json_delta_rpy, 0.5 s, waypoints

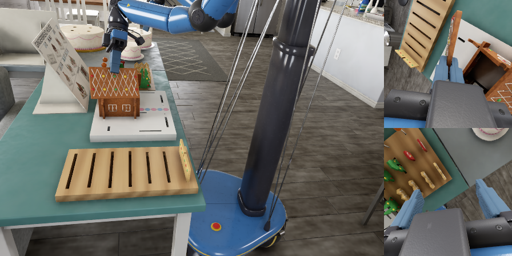R 414 -449 253, 28 -20 -94, -32 -94 10, 94. L 516 83 206, 4 62 -79, 35 -74 -57, 7. Base. Camera 378 1033 549, -13 -86 -50, -99 10 9

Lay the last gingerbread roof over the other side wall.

{"right": {"position": {"x": -0.3, "y": 0.1, "z": 0.2}}, "left": {"position": {"x": -10.6, "y": -44.0, "z": -22.3}, "rotation": {"roll": 4.2, "pitch": 7.8, "yaw": -15.2}, "grip": 0.08}, "base": {"forward": 0.0, "left": 0.1, "turn_left": 0.0}}
